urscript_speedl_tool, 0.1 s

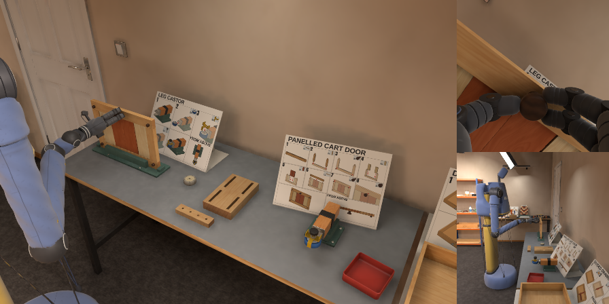R -525 839 1621, 55 0 84, 69 -58 -45, 24, tips 0 -25 158, 15 21 160, -15 21 159. Base. Camera 1101, -1 54 84, 100 2 0

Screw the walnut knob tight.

speedl(in_tool([0.000, 0.000, 0.000, 0.03, -0.02, 1.97]), a=5)
rq_move(240)
set_thumb([0.000, 0.000, 0.000])
set_index([0.000, 0.000, 0.000])
set_middle([0.000, 0.000, 0.000])
set_base([0.000, 0.000, 0.00])
